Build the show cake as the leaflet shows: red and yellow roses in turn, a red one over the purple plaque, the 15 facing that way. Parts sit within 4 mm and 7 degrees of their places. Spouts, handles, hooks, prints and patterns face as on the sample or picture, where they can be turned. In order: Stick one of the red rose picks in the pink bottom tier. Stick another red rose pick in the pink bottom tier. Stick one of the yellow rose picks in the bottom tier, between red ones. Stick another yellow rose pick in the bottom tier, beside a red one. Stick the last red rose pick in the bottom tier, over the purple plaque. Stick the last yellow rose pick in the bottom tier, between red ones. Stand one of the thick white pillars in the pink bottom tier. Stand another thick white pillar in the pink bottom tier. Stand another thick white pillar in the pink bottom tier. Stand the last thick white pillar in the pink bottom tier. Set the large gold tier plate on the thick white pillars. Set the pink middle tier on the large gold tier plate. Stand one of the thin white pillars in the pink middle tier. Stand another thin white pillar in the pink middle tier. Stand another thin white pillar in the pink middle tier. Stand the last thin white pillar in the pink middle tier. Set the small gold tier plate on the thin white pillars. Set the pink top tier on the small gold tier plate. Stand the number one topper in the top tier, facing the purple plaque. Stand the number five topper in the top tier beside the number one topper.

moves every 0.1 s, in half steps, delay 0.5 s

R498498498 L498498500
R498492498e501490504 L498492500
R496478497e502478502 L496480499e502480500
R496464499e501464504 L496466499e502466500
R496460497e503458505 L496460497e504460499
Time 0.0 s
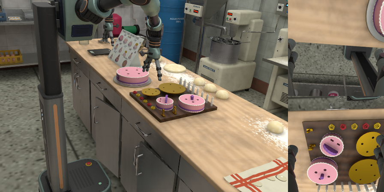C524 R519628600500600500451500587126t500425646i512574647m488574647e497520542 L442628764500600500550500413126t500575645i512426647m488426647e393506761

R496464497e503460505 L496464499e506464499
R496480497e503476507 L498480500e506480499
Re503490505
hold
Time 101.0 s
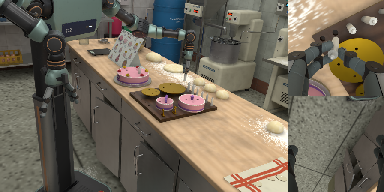C524 R431619474500600500553500585126t500425646i512574647m488574647e369511465 L579647679500600504500504400005t500510645i512488647m488489646e499583684

B499497508
B496491521
B493485536
B490479549
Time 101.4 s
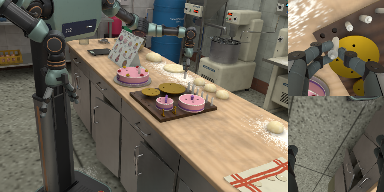C524 R431619474500600500553500585126t500425646i512574647m488574647e369511465 L578644678500600505501505400004t500510645i512488647m488489646e499583685

B489475559
B488472567
B488471569
B488471572
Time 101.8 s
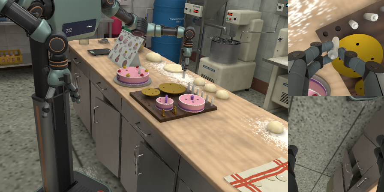C524 R433619474500600500550500586126t500425646i512574647m488574647e371511463 L575645682499600505503505400004t500510645i512488647m488489646e496583686

B488473568
B489475562
B491478551
B493483541
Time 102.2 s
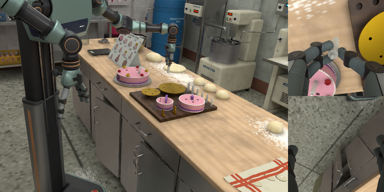C524 R444619475500600500535500594126t500425646i512574647m488574647e385511453 L548644704499600504521505402004t500510645i512488647m488489646e469582695

B495490527
B498496511
hold
hold
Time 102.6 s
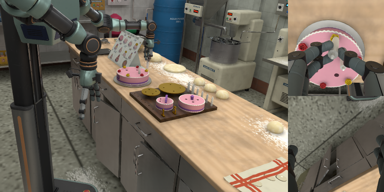C524 R458619478500600500514500599126t500425646i512574647m488574647e405510445 L513644723498600504540504409004t500510645i512488647m488489646e438583698

hold
hold
hold
hold
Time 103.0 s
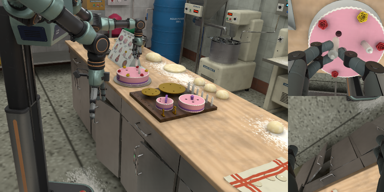C524 R464619480500600500506500600126t500425646i512574647m488574647e414510443 L496644729498600504548505413004t500510645i512488647m488489646e424583698

hold
hold
Li500518492
hold
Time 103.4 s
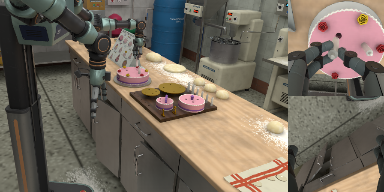C524 R464619481500600500506500600126t500425646i512574647m488574647e414511443 L497645730497600504548505412004t500510645i512488647m488489646e424583698

L501506496501500498500
L501514491504500498500
L501518491504500498500
L502518494504500498500
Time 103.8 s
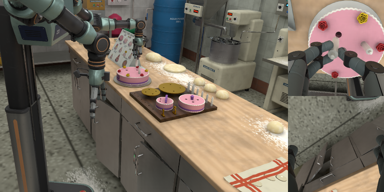C524 R464619480500600500506500600126t500425646i512574647m488574647e414511443 L497644729498600504548505412004t500510645i512488647m488489646e424583698

hold
L498502499
L498498499
hold
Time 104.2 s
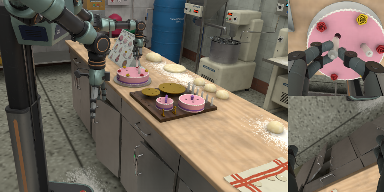C524 R464619480500600500506500600126t500425646i512574647m488574647e414511443 L498646729498600505548505412004t500510645i512488647m488489646e424584697

hold
L498504499
L498514499
L497516501
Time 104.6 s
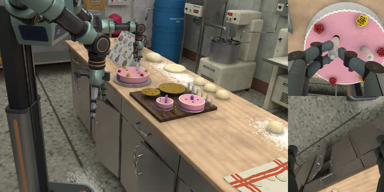C524 R464619480500600500506500600126t500425646i512574647m488574647e414511443 L498649728499600507548506413004t500510645i512488647m488489646e424585696

L497514501
L498508499500502500500
hold
Lt500481491i500520491m500515494
Lm500514494
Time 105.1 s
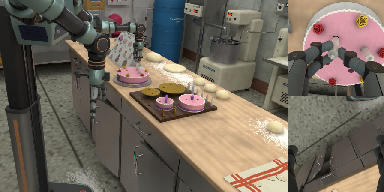C524 R464619480500600500506500600126t500425646i512574647m488574647e414511443 L498651728499600507548506413004t500510645i512488647m488489646e425586695

hold
L497508501t500478488i500521489m500516492
L497516501t500476486i500523488m500518491
L497520501t500476487
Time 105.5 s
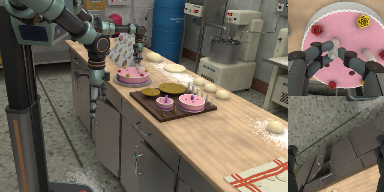C524 R464619480500600500506500600126t500425646i512574647m488574647e414511443 L498653728499600507547506412004t500510645i512488647m488490646e425587695

L497524501m500517492
L497526501
L498524499
L497516501
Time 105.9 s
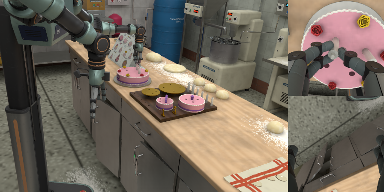C524 R464619480500600500506500600126t500425646i512574647m488574647e414511443 L498654728499600507547506412004t500510645i512488647m488490646e425587694

hold
hold
Lt500481490i500519491m500514493
Lt500492497i500507497m500506498
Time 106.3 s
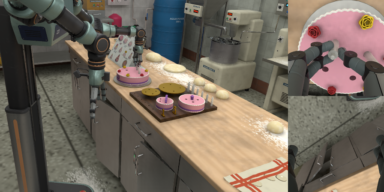C524 R464619480500600500506500600126t500425646i512574647m488574647e414511443 L498658728499600507547507412004t500510645i512488647m488490645e427589692

Lt500501500i500499500m500499500
Lt500502500i500498500m500498500
Lt500503500i500498500m500497500
Lt500504500i500496500m500496500
Lt500507500i500494500m500492501
Lm500492501
Li500498500m500496501
